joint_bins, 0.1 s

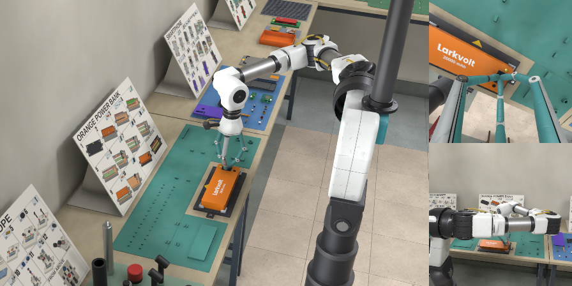R joints 65 68 -80 113 -105 81 -43, 408 -278 43, 1 0 -100, -3 -100 0, 0, tips 0 -8 196, 5 2 196, -5 2 196. Torso joints 405. Base. Camera 65 1356 1227, 20 -81 -55, -96 -27 6

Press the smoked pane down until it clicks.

127 128 128 127 128 127 127 28 128 127 128 128 128 128 128 128 128 128 128 128 128
